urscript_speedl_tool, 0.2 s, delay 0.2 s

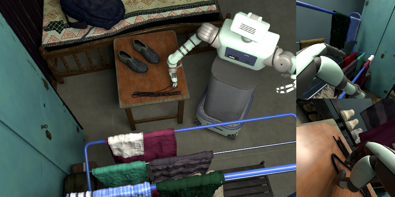R 58 2017 1176, -19 96 -21, 21 -17 -96, 7, tips 14 25 90, 15 53 92, 5 36 63. L 548 1279 744, -81 49 32, 44 14 89, 81, tips 13 10 103, 18 -89 104, 3 -89 105. Camera 2578, -6 88 47, 100 7 0

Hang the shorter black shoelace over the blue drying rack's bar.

speedl(in_tool([-0.002, 0.035, 0.010, 0.24, -0.24, -0.38]), a=5) # right
rq_move(233) # right
set_thumb([0.000, 0.000, 0.000]) # right
set_index([0.000, 0.000, 0.000]) # right
set_middle([0.000, 0.000, 0.000]) # right
speedl(in_tool([0.000, 0.000, 0.000, 0.00, 0.00, 0.00]), a=5) # left
rq_move(0) # left
set_thumb([0.000, 0.000, 0.000]) # left
set_index([0.000, 0.000, 0.000]) # left
set_middle([0.000, 0.000, 0.000]) # left
